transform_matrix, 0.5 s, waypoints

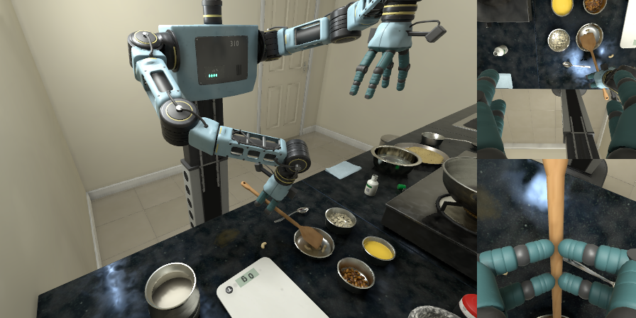R 415 -28 74, -36 -7 -93, -34 94 6, 2, tips 19 -9 107, 19 9 108, -19 9 107, -19 -9 107. L 563 161 442, 0 0 -100, 0 -100 0, 112, tips 19 66 131, 19 -66 131, -19 -66 131, -19 66 131. Camera 862 -426 567, -73 48 -48, 55 84 -1
right matrix: -0.868 -0.345 -0.357 0.415 -0.342 0.937 -0.073 -0.028 0.360 0.058 -0.931 0.074; gripper: 0.002; thumb: 0.019 -0.009 0.107; index: 0.019 0.009 0.108; middle: -0.019 0.009 0.107; ring: -0.019 -0.009 0.107
left matrix: 1.000 -0.001 -0.002 0.563 -0.001 -1.000 0.001 0.161 -0.002 -0.001 -1.000 0.442; gripper: 0.112; thumb: 0.019 0.066 0.131; index: 0.019 -0.066 0.131; middle: -0.019 -0.066 0.131; ring: -0.019 0.066 0.131

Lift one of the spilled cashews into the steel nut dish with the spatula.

right matrix: -0.859 -0.309 -0.407 0.406 -0.309 0.949 -0.068 -0.028 0.407 0.068 -0.911 0.103; gripper: 0.000; thumb: 0.019 -0.001 0.101; index: 0.019 -0.005 0.096; middle: -0.019 -0.005 0.095; ring: -0.019 0.005 0.094
left matrix: 1.000 0.000 -0.002 0.563 0.000 -1.000 0.002 0.162 -0.002 -0.002 -1.000 0.442
